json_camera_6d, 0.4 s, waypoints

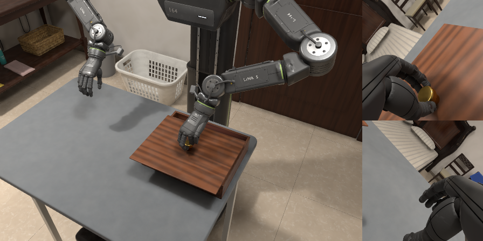R -319 -113 1181, -6 85 53, -32 49 -81, 53, tips 12 6 105, 18 72 105, 3 72 105, -11 72 102, -24 74 92. L 25 72 1014, 0 75 66, 69 -48 55, 19, tips 13 -24 104, 20 -56 105, 5 -56 105, -8 -35 47, -18 -35 43. Base. Camera 848, 0 -75 -66
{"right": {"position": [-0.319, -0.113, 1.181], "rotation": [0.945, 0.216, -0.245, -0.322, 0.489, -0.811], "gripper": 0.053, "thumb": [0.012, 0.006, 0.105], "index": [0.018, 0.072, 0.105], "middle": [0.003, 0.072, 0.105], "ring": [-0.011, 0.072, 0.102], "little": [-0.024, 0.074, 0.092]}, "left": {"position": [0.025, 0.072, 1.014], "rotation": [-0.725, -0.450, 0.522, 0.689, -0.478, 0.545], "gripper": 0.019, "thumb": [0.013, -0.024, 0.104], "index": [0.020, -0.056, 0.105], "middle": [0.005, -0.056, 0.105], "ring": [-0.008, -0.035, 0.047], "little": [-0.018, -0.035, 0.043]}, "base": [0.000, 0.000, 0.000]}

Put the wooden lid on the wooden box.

{"right": {"position": [-0.319, -0.113, 1.181], "rotation": [0.945, 0.216, -0.245, -0.322, 0.488, -0.811], "gripper": 0.053, "thumb": [0.013, 0.006, 0.105], "index": [0.018, 0.072, 0.105], "middle": [0.003, 0.072, 0.105], "ring": [-0.011, 0.072, 0.102], "little": [-0.023, 0.074, 0.092]}, "left": {"position": [0.045, 0.051, 1.045], "rotation": [-0.725, -0.450, 0.522, 0.689, -0.480, 0.543], "gripper": 0.005, "thumb": [0.015, -0.050, 0.093], "index": [0.018, -0.042, 0.100], "middle": [0.005, -0.041, 0.099], "ring": [-0.008, -0.035, 0.047], "little": [-0.018, -0.035, 0.043]}, "base": [0.000, 0.000, 0.000]}
